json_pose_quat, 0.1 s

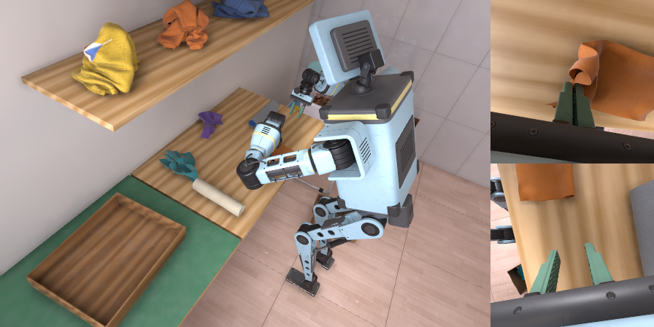R 431 -209 123, 2 38 -93, 100 6 5, 37. L 394 94 63, -1 0 -100, -3 -100 0, 3. Base. Camera -97 1198 1149, 35 -63 -69, -82 -57 10
{"right": {"position": [0.431, -0.209, 0.123], "rotation": [0.121, -0.667, -0.720, -0.149], "gripper": 0.037}, "left": {"position": [0.394, 0.094, 0.063], "rotation": [0.001, -1.000, 0.014, 0.004], "gripper": 0.003}, "base": [0.000, 0.000, 0.000]}

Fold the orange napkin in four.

{"right": {"position": [0.431, -0.209, 0.122]}, "left": {"position": [0.393, 0.085, 0.072], "rotation": [0.001, -1.000, 0.014, 0.005]}}
